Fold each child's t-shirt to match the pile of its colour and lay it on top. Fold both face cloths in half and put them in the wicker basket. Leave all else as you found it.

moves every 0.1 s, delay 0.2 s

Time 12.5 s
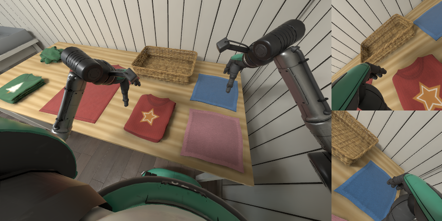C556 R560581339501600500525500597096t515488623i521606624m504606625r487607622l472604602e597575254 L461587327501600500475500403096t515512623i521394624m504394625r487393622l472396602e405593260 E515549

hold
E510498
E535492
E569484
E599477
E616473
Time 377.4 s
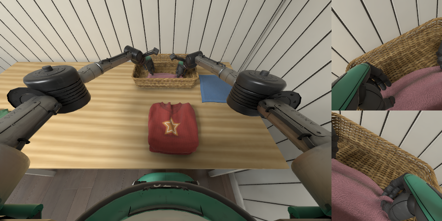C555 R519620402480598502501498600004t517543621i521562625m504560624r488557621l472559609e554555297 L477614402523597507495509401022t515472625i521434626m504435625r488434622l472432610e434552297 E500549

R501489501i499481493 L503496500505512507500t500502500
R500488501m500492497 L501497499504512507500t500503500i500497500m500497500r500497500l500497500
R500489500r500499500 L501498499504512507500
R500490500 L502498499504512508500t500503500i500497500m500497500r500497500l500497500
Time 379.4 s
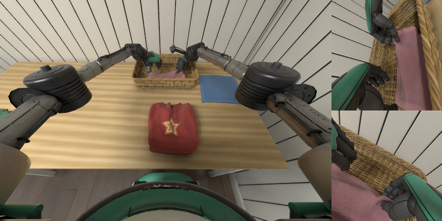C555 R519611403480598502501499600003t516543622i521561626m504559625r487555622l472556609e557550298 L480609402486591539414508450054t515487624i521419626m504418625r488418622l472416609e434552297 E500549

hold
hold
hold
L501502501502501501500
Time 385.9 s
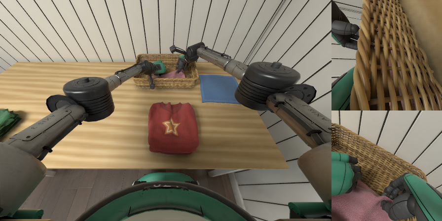C555 R519611403480598502501498600003t516543622i521561626m504559625r487555622l472556609e557550299 L487622408484575564407509465000t517456621i522440624m504443624r488443622l472441609e450559295 E500549

Lt503476488i498518494r500502500
Rr500499500 Li498518493m500507497l501501500
Lt503475487l501502500
L501502500i500519493m501507497r500502500
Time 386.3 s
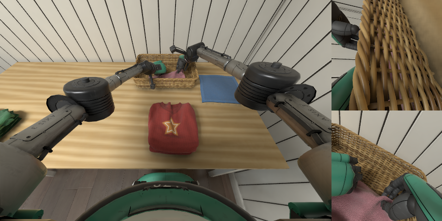C555 R519611403480598502501498600003t516543622i521561626m504559625r487555622l472556609e557550299 L488623408484575564407509465000t516456621i520440625m504443624r488445622l472443609e450559295 E500549

hold
hold
Lt504474486i500520492m500507497l500501500
hold
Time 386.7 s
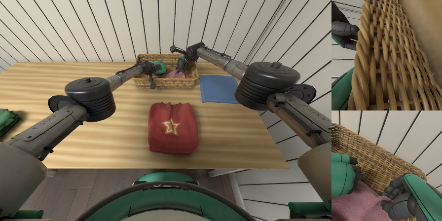C555 R519611403480598502501498600003t516543622i521561626m504559625r487554622l472556609e557550299 L488622408484575564407510465000t516457622i520440625m504444624r488447622l473445609e451559295 E500549

L500500499500500500500
L500498498m501508497
L500494498
L500491498t503473486
L500488498r500501500
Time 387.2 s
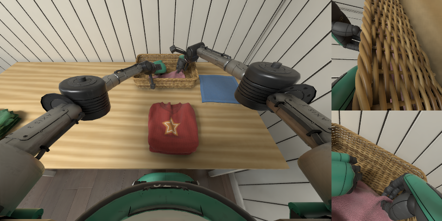C555 R519611403480598502501499600003t516543622i521561626m504559625r487554622l472556609e557550298 L488621407484575564407510465000t517457622i522441625m504444624r488447622l473445609e445557296 E500549

L500488497
L500488498499499500500l500501500
R500498500 L499488498498498499500i497521492m500508496
R500496500 L500487498497498498500
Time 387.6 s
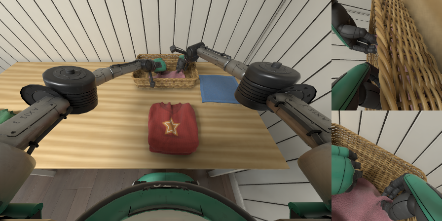C555 R519611403480598502501499600003t516543622i521561626m504559625r487554622l472556609e557550298 L488617406483575563407509464000t517456622i522440626m504444625r488448622l473445609e440551298 E500549

R500494499 L500486498496497497500
R500493499 L500486498496497497500t505473485m501508496r500501500
R500492500 L500486498496497498500
R500490500 L500486498496497498500
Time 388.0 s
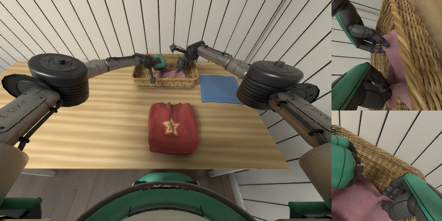C555 R519609402480598502501498600003t516543622i521561626m504559625r487554622l472556609e558549299 L488611405484579559409511460000t515456622i517440626m503445624r488448622l473446609e438545299 E500549

R501489500 L500485498497497498500
R501488500 L500485498497497498500
R500488499 L499486498496497498500
R499487499 L499486498496497498500
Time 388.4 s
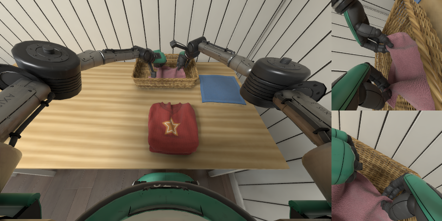C555 R519605403480598502501499600003t516543622i521561626m504559625r487554622l472556609e560547299 L488605404483583554411511456000t515456622i517440626m503445624r488449622l473446609e436540299 E500549

R500487500 L500485498497497498500
R500488500 L500487498497497498500
R500489500 L500488499496497498500
R500489500 L500489499496496498500
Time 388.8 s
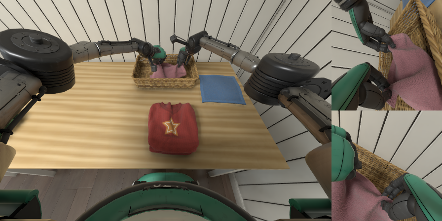C555 R519600402480598502501499600003t516543622i521561626m504559625r487554622l472556609e562545299 L487600404484586549413511451000t515456622i517441626m504445624r488449622l473446609e435535299 E500549

R500490500 L500489499496497498500
R500491499 L500491499497497498500
R500493499 L500492499497497498500
R500495500 L501494499497498498500t505472485
